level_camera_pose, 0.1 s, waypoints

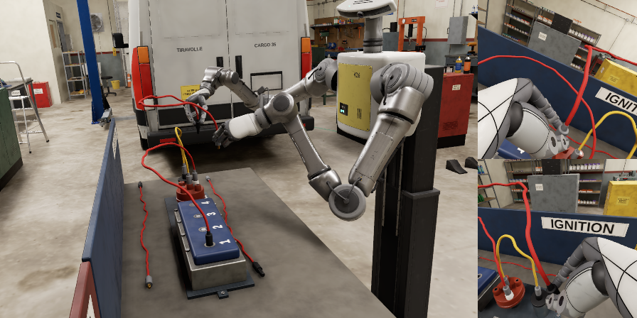R -178 312 1544, 15 81 -56, -97 0 -25, 4, tips 16 37 134, 17 65 135, 7 48 67, -11 47 60. L -79 311 1250, -59 55 59, 71 0 70, 4, tips 16 -36 135, 17 -64 135, 7 -49 68, -11 -46 60. Base. Camera 604, -1 29 96, 100 5 0
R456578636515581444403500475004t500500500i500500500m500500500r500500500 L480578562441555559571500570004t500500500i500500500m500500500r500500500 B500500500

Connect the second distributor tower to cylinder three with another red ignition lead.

R456578636515581444403501474000t501519494i503481493 L480578562441555559571500570000t503480493i504520492 B535493501
